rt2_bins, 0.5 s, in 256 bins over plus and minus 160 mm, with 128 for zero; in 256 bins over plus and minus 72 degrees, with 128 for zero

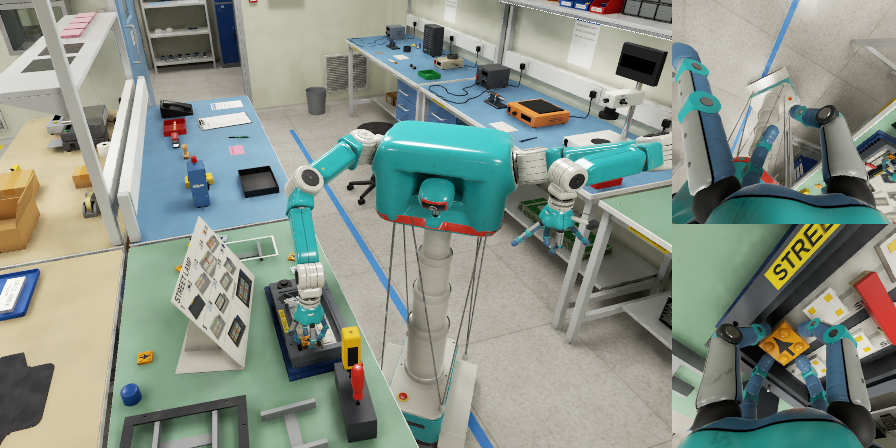R 599 -254 57, 11 -3 -99, -61 79 -9, 43, tips 0 -28 123, 29 0 124, 0 28 123, -26 0 123. L 301 339 311, -1 0 -100, 94 34 -1, 22, tips 0 18 123, 95 0 110, 0 -18 124, -96 0 108. Base. Camera 1510 197 1071, -79 -31 -53, -35 94 -3

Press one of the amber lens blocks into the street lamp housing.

0 128 127 137 130 138 128 215 128 139 128 117 128 127 128 118 128 140 128 127 128 128 128 128 128 128 210 128 128 128 128 128 128 128 128 128 128 128 128 128 128 128
